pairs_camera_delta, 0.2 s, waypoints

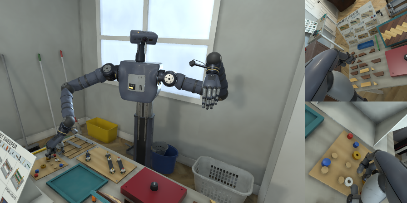R -587 336 1091, -6 95 31, -61 21 -76, 15, tips 17 26 107, 17 68 108, 6 43 74, -10 40 66, -21 39 59. L 249 4 853, -6 95 30, 27 -28 92, 96, tips 15 12 123, 21 -106 124, 4 -106 125, -13 -107 122, -28 -104 102. Base. Camera 718, 6 -95 -30

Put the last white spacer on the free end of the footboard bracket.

R: position x=-1 y=+9 z=+3 rotation rx=-0.2 ry=+0.0 rz=+0.0 grip=+1 thumb thumb_x=+1 thumb_y=+1 thumb_z=+0 index index_x=+0 index_y=+0 index_z=+0 middle middle_x=+0 middle_y=+0 middle_z=+0 ring ring_x=+0 ring_y=+0 ring_z=+0 little little_x=+0 little_y=+0 little_z=+0 | L: position x=+0 y=+0 z=+0 | base forward=+0 left=+0 turn_left=+0.0
